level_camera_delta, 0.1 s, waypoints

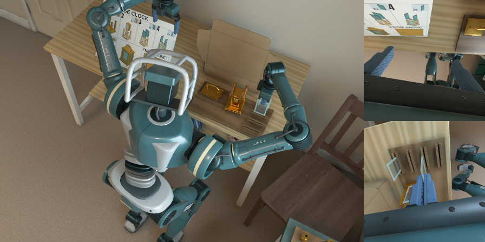R 409 1210 937, 3 100 2, -44 3 -90, 2. L -27 1054 1232, 0 100 0, 79 0 -62, 110. Base. Camera 1401, 3 83 56, 100 -4 0

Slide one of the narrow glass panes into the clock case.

R499472502501503502498 L500500500 B500500500
